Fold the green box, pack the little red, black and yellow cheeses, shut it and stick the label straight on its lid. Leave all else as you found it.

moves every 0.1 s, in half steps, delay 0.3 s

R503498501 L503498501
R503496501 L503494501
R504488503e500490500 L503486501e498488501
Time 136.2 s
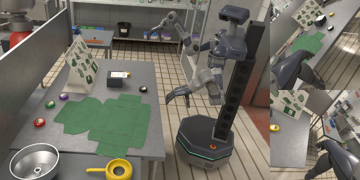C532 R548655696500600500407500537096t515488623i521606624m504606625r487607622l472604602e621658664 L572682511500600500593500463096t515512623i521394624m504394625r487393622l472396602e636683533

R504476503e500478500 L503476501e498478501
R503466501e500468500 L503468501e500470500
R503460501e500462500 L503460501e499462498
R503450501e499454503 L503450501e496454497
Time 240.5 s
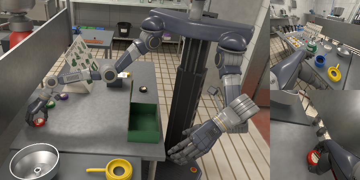C532 R382706485500600500428500430052t515513624i521580625m504581625r488575622l473577609e472648527 L545637388443575535552500585096t515512623i521394624m504394625r488393621l472396602e620653439

R522418504498494501500
R528410506498494501500
R530406507500494500500
R532404506500492500500
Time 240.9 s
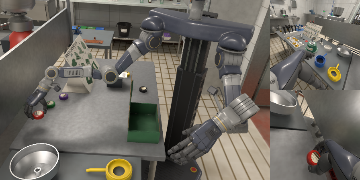C532 R383691485500600500429500429052t515513624i521580625m504581625r488575622l473577609e473649527 L545637388443575535552500585096t515512623i521394624m504394625r488393621l472396602e620653439

R534404505498492501500
R534406505498492501500
R532406506498492501500
R531404504497492499500
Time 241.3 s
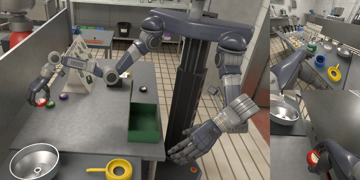C532 R390668486498600499434498425052t515513624i521580625m504581625r488575622l473577609e474650526 L545637388443575535552500585096t515512623i521394624m504394625r488393621l472396602e620653439

R532404506499492498500
R532406506500492500500
R532406506498492501500
R531412504498492501500
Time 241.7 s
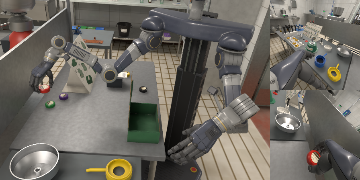C532 R396650487498600497438497422052t515513624i521580625m504581625r488575622l473577609e472646525 L545637388443575535552500585096t515512623i521394624m504394625r488393621l472396602e620653439

R520446504
R508482503
hold
hold
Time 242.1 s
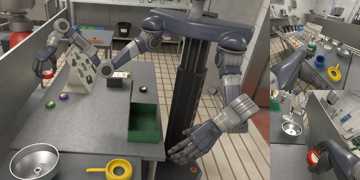C532 R403631488497600497442496419052t515513624i521580625m504581625r488575622l473577609e467638523 L545637388443575535552500585096t515512623i521394624m504394625r488393621l472396602e620653439

hold
hold
B499503495
B496507486
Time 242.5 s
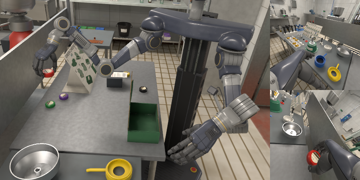C532 R403631488498600497442496419052t515513624i521580625m504581625r488575622l473577609e467637522 L545637388443575535552500585096t515512623i521394624m504394625r488393621l472396602e620653439

B494513476
B492518467
B489522458
Rt502508499 B487526450
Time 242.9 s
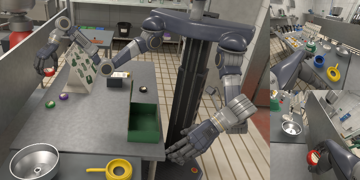C532 R403631493498600497440496420052t515513624i521580625m504581625r488575622l473577609e468637525 L543637389444575536555500584096t515512623i521394624m504394625r488393621l472396602e619653438

B486530443
B485534437
B484537431
B483539427
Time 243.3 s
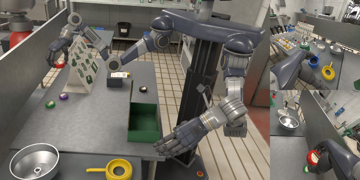C532 R412631521497600497428496431052t516513624i521580625m504581625r488575622l473577609e481637542 L533636395451575545568500574096t515512623i521394624m504394625r488393621l472396602e616654431

Rt499509500 B483541424
B482542422
B482542421
B482541422
